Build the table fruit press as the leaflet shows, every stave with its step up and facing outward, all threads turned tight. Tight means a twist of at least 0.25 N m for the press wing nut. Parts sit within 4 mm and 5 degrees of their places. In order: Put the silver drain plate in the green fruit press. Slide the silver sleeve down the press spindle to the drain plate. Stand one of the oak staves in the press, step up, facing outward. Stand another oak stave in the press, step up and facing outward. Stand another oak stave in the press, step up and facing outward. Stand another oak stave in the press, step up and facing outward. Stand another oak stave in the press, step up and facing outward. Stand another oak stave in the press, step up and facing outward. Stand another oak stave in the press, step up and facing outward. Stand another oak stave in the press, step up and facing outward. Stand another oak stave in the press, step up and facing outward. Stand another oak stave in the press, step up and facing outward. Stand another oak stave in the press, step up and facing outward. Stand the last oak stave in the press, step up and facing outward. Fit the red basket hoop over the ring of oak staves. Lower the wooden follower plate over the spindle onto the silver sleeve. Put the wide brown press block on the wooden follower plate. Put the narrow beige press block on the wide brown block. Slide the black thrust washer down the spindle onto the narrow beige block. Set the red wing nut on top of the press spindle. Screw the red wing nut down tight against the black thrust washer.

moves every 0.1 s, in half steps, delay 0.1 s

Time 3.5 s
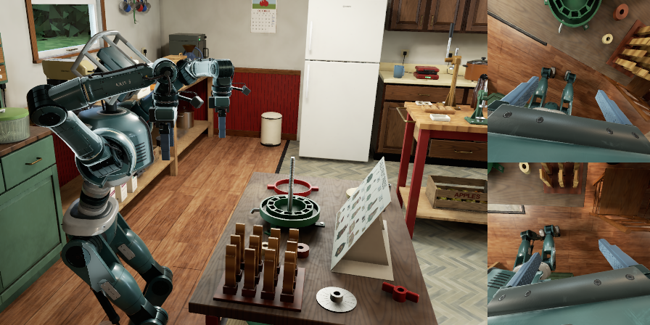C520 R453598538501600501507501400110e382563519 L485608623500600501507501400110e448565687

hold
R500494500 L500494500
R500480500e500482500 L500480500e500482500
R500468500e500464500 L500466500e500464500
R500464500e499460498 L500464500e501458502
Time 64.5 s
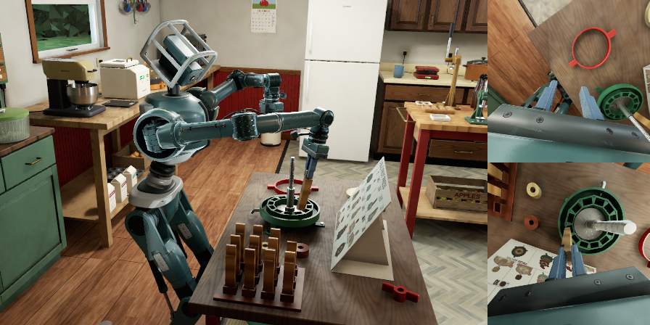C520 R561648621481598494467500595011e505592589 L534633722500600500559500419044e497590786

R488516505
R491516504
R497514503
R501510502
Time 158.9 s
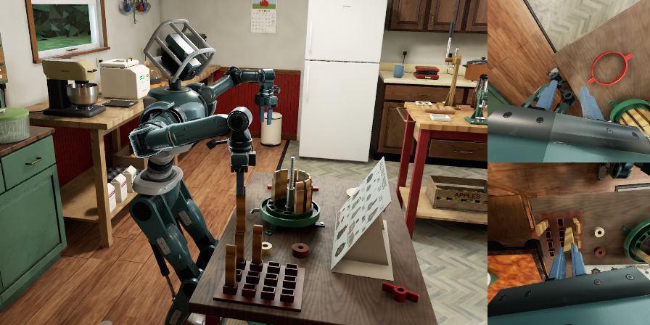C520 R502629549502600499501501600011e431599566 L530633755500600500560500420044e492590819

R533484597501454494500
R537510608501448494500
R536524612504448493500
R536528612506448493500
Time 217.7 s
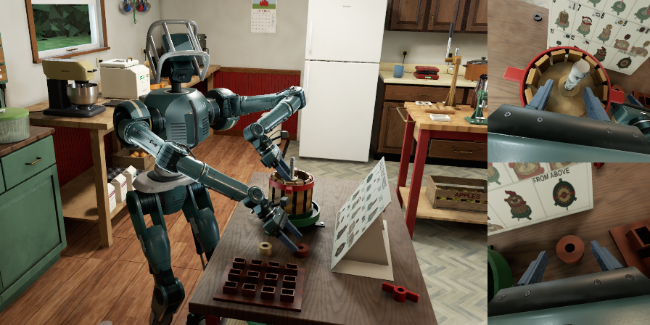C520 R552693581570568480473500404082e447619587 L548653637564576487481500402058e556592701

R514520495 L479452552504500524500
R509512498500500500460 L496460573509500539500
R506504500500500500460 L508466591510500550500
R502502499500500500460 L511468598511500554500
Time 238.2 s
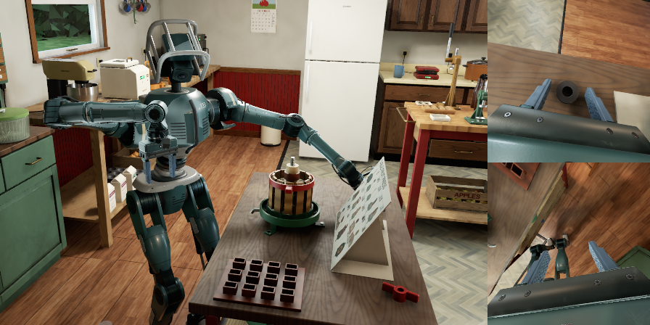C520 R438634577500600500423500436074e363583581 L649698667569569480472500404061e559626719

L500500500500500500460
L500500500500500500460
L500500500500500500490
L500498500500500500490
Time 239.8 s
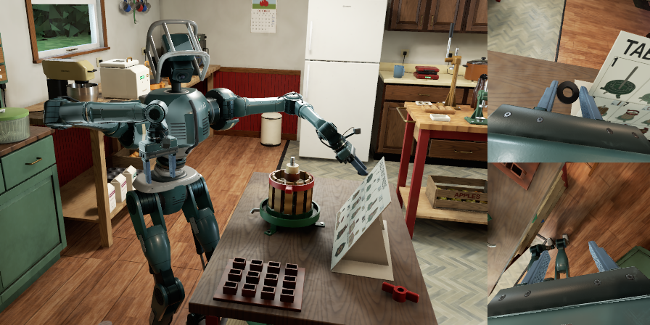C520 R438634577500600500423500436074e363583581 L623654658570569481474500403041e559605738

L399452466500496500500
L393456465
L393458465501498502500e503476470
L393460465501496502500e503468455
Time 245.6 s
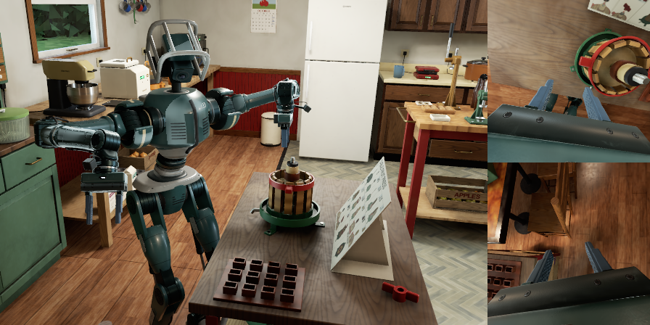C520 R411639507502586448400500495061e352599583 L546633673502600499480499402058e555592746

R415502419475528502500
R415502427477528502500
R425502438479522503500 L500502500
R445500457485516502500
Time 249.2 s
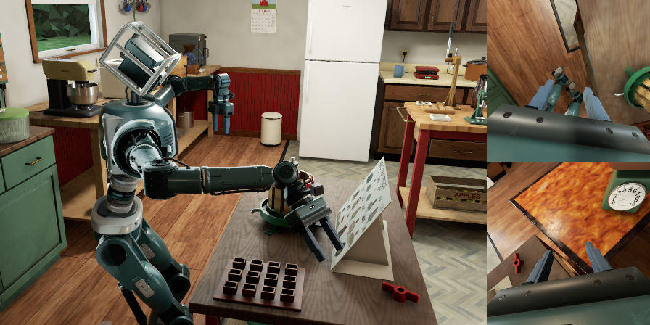C520 R560639480551571452431500427061e453603500 L478633714500600500574500433058e423593760

B499468561
B499470557
B499473553
B500475549
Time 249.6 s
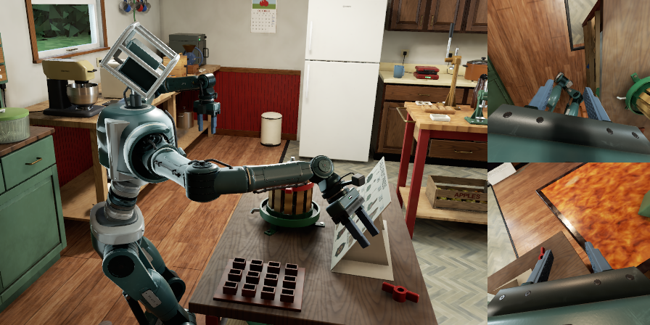C520 R587639498559571462446500416061e479603498 L463633712500600500585500448058e400593747

B500478543
B499480538
B499483532
B499486527
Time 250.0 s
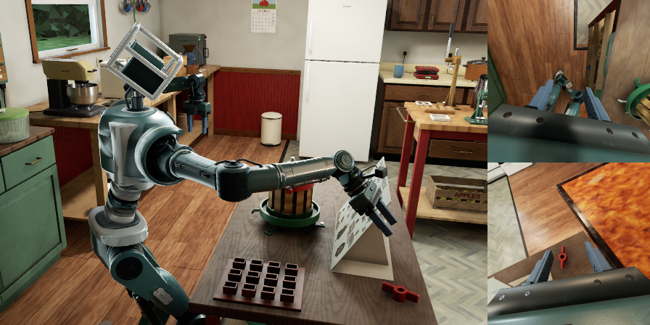C520 R604640513564571470457500410061e498603500 L454633710500600500591500459058e385593736

B500490521
B500493515
B500495508
hold
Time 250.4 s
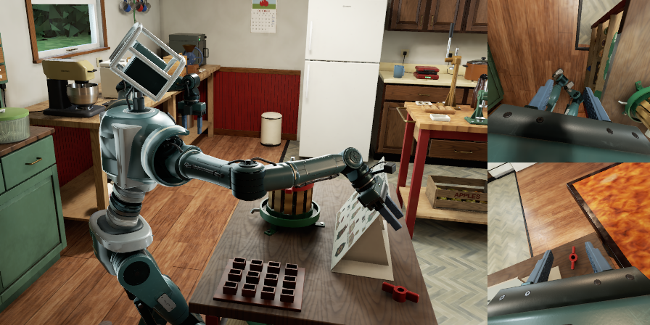C520 R611639521565571473462500407061e507603501 L449633709500600500593500464058e379593729

hold
hold
hold
hold
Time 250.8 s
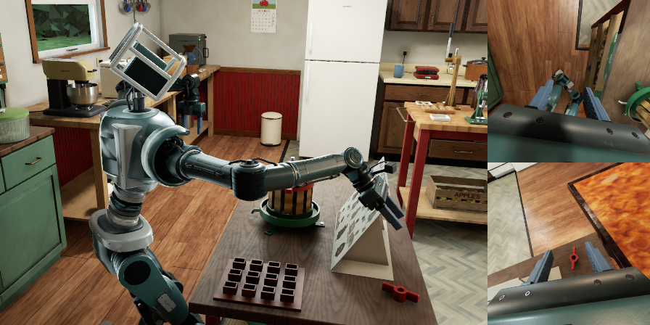C520 R611639521565571474463500407061e507603501 L449633709500600500593500464058e379593729

R500518498
R501540496
R500572494
R500596494
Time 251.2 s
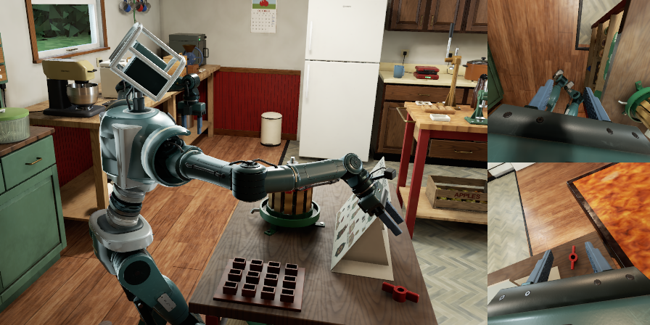C520 R611645520565571474463500407061e507604501 L449633709500600500593500464058e379593729

R500602494
R501596496
R499590498
R500582500
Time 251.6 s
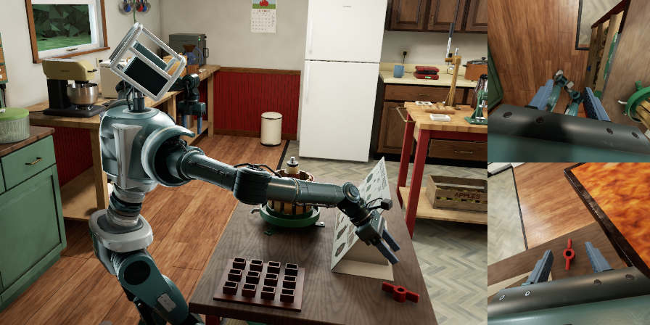C520 R611667519565571473462500407061e509606502 L449633709500600500593500464058e379593729

R500576500e516520517 Le500500500
R500572502
R498556500
R500534502
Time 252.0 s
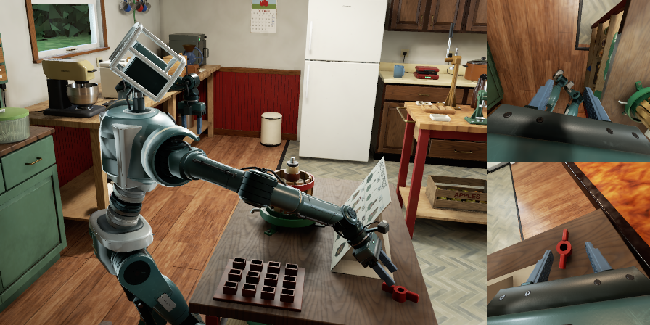C520 R611684519565571473462500407061e513610506 L449633708500600500593500464058e379593729

R500516500
hold
hold
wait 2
R505502503
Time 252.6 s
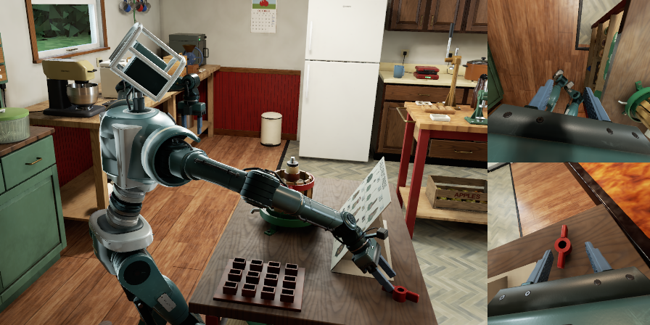C520 R611687519565571474462500407061e514611508 L449633709500600500593500464058e379593729

R510504509500498500500
R516512512
R520520509498498500500
R524526502
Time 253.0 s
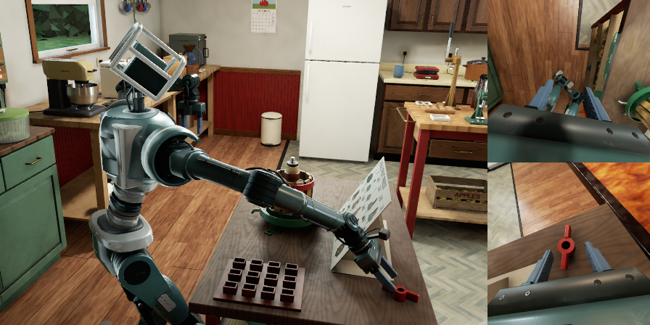C520 R613689521566571474463500407061e516612510 L449633709500600500593500464058e379593729

R524532496
R522530493
R518526492
R514518495
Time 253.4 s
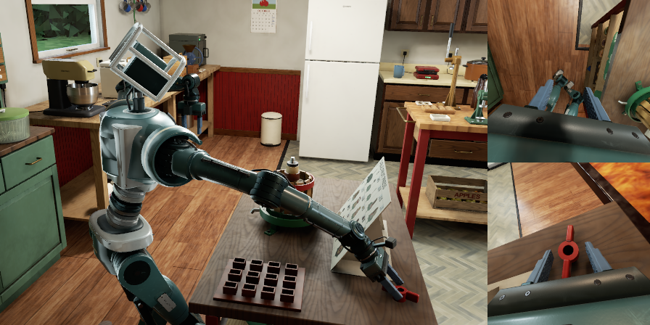C520 R618696520566571474464500407061e520615517 L449633709500600500593500464058e379593729

R507510498500500498460
R502504499500500498460
R500500498500500500460
R500500500500500500460
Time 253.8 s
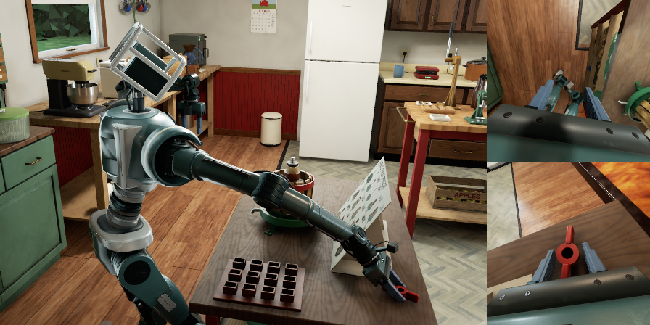C520 R620698519566570474464500407046e522618520 L449633709500600500593500464058e379593729

R500498500500500500460
R500500500
R500498500
R500488500
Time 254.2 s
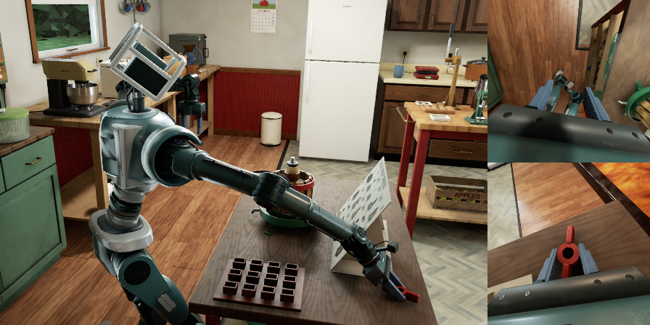C520 R620698519566571474464500407036e522618520 L449633709500600500593500464058e379593729

R500472500
R500450500
R498430501
R498420500
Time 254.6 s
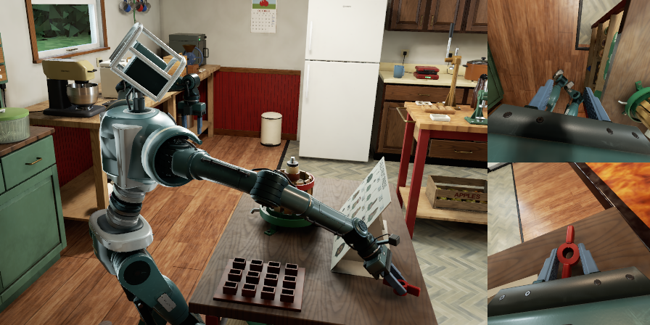C520 R620690519566571474464500407036e520615517 L449633708500600500593500464058e379593729

R500418500
R500418500
R500418502
R500418500e485478484
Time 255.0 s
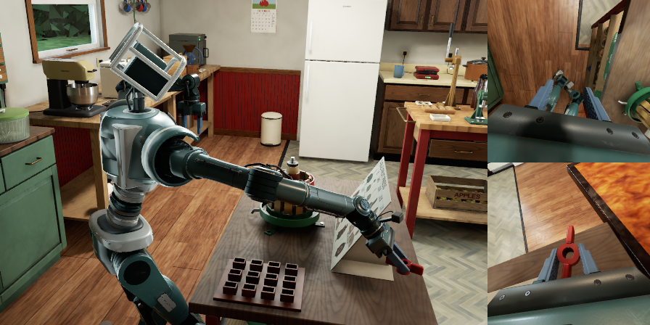C520 R620672519566571474464500407036e516609511 L449633708500600500593500464058e379593729

R500418500e492474490
R500418500e490478489
R500418502e494484492
R497416503e492488492
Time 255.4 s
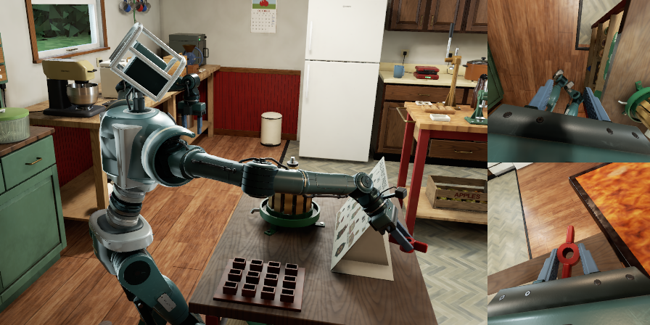C520 R620655519566571474464500407036e514604508 L449633709500600500593500464058e379593729

R495416511500498500500
R485414525500494500500
R477414544500488500500
R463426567500480498500
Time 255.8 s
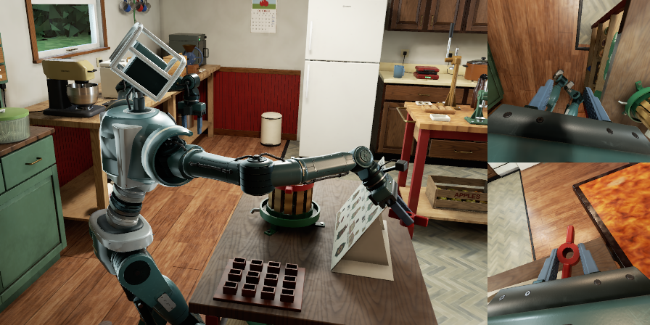C520 R617636523567571477467500406036e512601506 L450633708500600500593500464058e379593729

R453444587500474498500
R444468599500470500500
R440486609500466500500
R439494612500466500500
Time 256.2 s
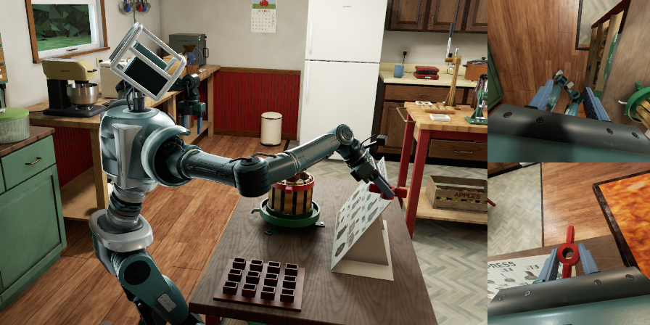C520 R607626543570571491487500401036e509601503 L449633709500600500593500464058e379593729

R437498612500466500500
R436500614500464500500e503490505
R434500615500464500500
R434498613500466500500
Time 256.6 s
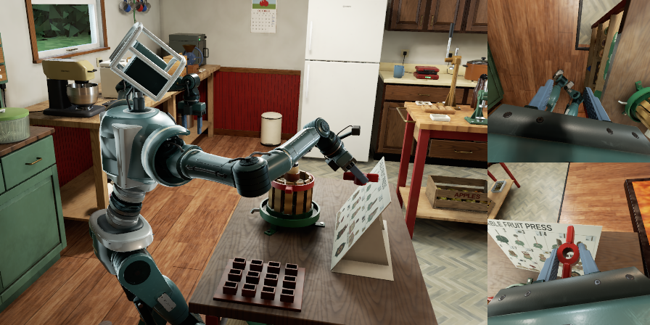C520 R593625567571570509513499401036e508601502 L449633708500600500593500464058e379593729

R434498613500466500500
R434498613500466500500
R432496613502466500500e521478530
R433496611500466500500e522472534
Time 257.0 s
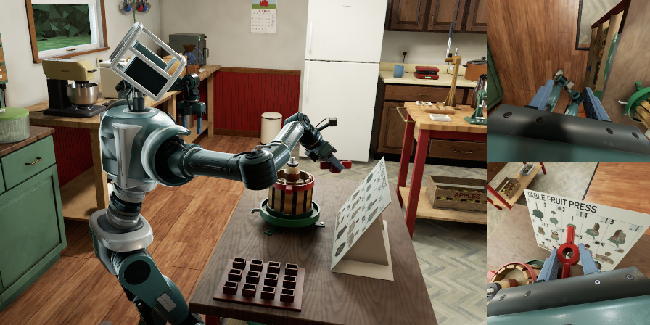C520 R578625591566570526538499407036e512598507 L449633708500600500593500464058e379593729

R433496609500466500500e525472541
R433500609500466502500e527474548
R433502609500466500500e528474554
R434504605500466500500
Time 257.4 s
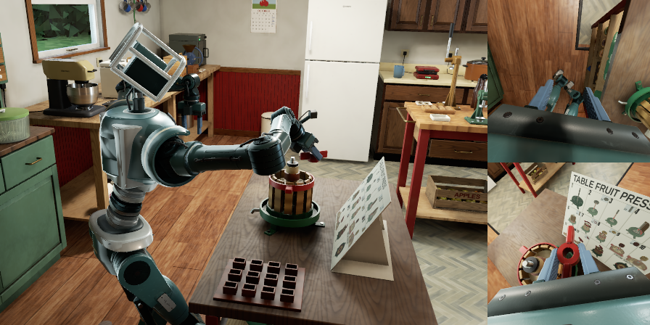C520 R564625615556571542560500420036e518592516 L449633708500600500593500464058e379593729

R439506594500470500500
R455504571502478500500
R472502547502486500500
R487500519500492500500
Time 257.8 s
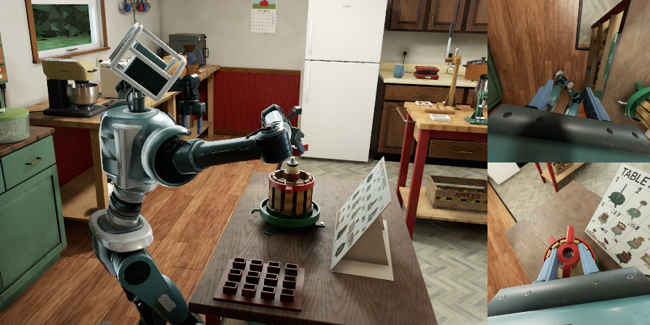C520 R552626634547571553575500434036e523588528 L449633709500600500593500464058e379593729

hold
hold
hold
R500498500
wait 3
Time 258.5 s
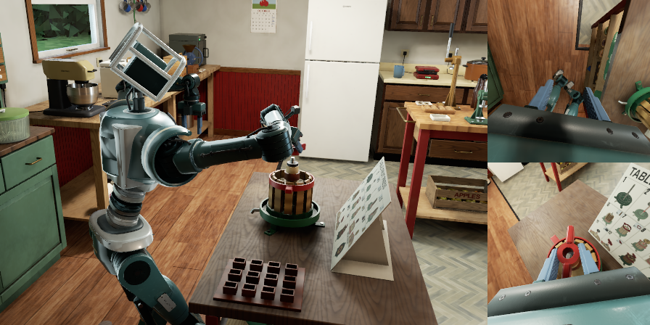C520 R551627635545571554576500435036e524588530 L449633709500600500593500464058e379593729

R500502502502500499500
R499504506
R496510507
R495512511
R496514509502500500500
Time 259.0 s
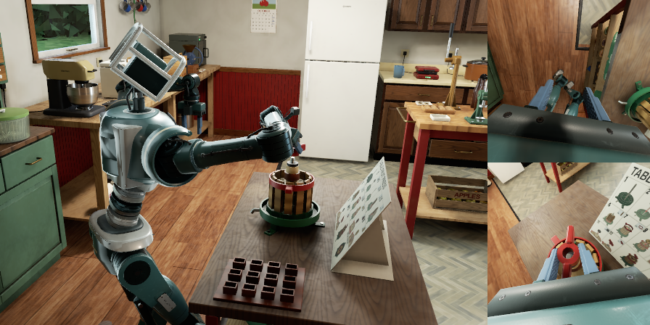C520 R551628636546570554576500435036e524588531 L449633709500600500593500464058e379593729

R499512506
R500510502
R500508500
R498506500
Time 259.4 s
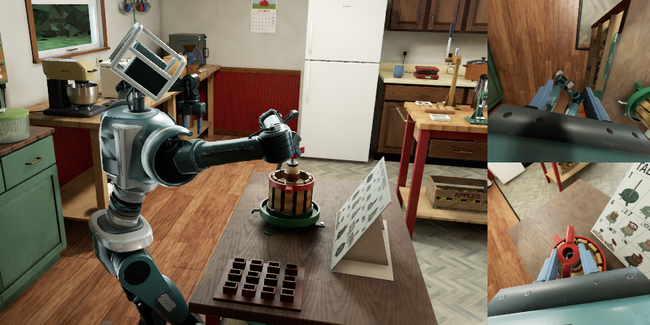C520 R551631638546570555576501435036e525589532 L449633709500600500593500464058e379593729

R500504500
R500502500500508500500
R500502498500516500500e502490517
R500504498500526500500
